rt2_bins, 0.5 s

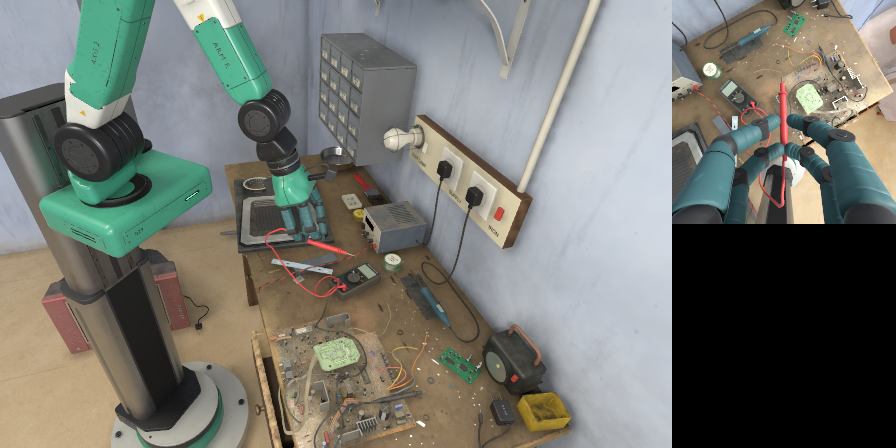R 474 103 278, 33 8 -94, 28 -96 2, 6, tips 18 -11 147, 18 11 147, -18 7 145, -18 -7 145. Camera 765 -450 779, -32 73 -61, 90 43 5

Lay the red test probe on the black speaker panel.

0 106 198 145 132 127 193 243 128 128 128 128 128 128 128 128 128 128 128 128
